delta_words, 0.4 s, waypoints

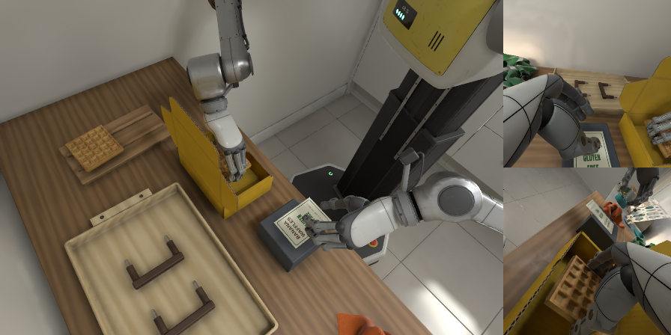R -21 688 472, -15 98 -11, 61 0 -79, 87, tips 10 -1 134, 26 103 136, 7 103 136, -11 102 131. L 174 577 277, -52 71 48, 68 0 74, 36, tips 14 -24 134, 25 -76 135, 6 -77 135, -11 -77 131. Base. Camera 751, 6 83 55, 100 -7 0

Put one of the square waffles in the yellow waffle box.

R down 39 tipaway 0 close 15t495512500i500496500m500496500r500496501 L right 0 close 1t500501500i500500500m500500500r500500500
